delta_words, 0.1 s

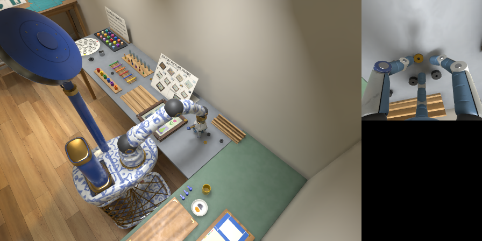R 134 1323 854, -2 100 1, 9 -1 100, 37, tips 0 -26 147, 23 13 147, -23 13 146. Base. Camera 2186, 0 81 59, 100 0 0

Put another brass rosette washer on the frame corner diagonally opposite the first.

R right 4 down 2 near 5 tipnear 1 cw 3 open 1t500500500i500500500m499500501
